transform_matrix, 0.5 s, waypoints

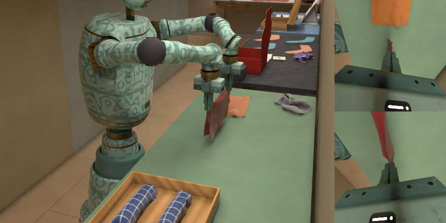R 478 -145 966, 0 0 -100, 100 -10 0, 2. L 506 119 966, 0 0 -100, 99 -13 0, 3. Base. Camera 805 -1503 1512, -32 87 -38, 94 34 0
right matrix: 0.099 0.995 -0.004 0.478 0.995 -0.099 0.000 -0.145 0.000 -0.004 -1.000 0.966; gripper: 0.002
left matrix: 0.126 0.992 0.001 0.506 0.992 -0.126 0.003 0.119 0.003 0.001 -1.000 0.966; gripper: 0.003
base: 0.000 0.000 0.000

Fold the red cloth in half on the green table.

right matrix: 0.044 0.999 0.005 0.530 0.999 -0.043 -0.006 -0.144 -0.005 0.005 -1.000 0.972
left matrix: 0.064 0.998 -0.001 0.544 0.998 -0.064 0.000 0.121 0.000 -0.001 -1.000 0.973; gripper: 0.001
